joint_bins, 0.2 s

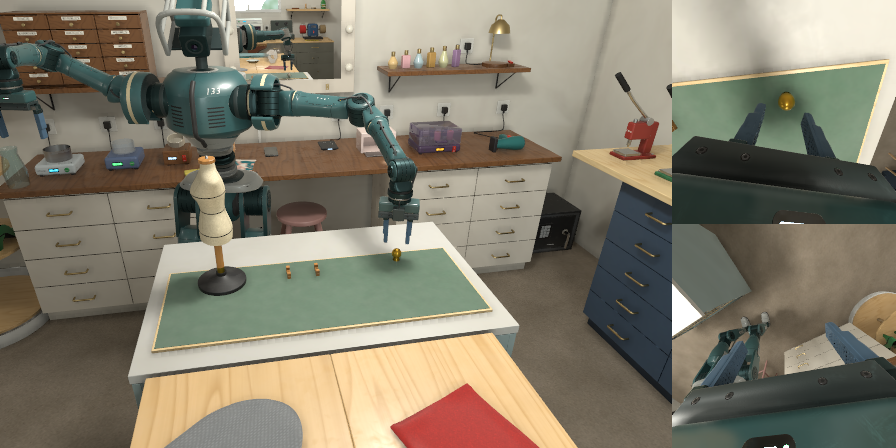R joints 8 115 5 106 118 -94 17, 343 -439 347, 0 0 -100, 0 -100 0, 110. L joints 100 78 -125 60 105 -70 155, 388 649 82, 0 -1 -100, 6 100 -1, 51. Torso joints 491. Base. Camera 1579 573 730, -89 -8 -45, -9 100 0

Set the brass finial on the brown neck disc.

128 128 128 128 128 128 128 255 122 125 128 123 133 132 127 118 128 128 128 128
